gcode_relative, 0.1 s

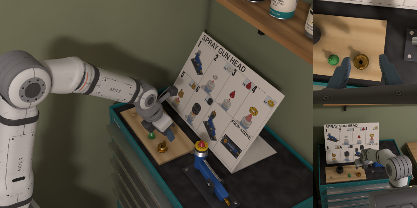R 578 -20 93, 41 -3 -91, -5 -100 1, 47. Camera -67 -661 980, 52 56 -65, 73 -68 1

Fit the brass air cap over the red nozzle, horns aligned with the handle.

G91 G1 X-0.1 Y2.1 Z-8.3 A0.1 B0.2 C0.4 S47.3
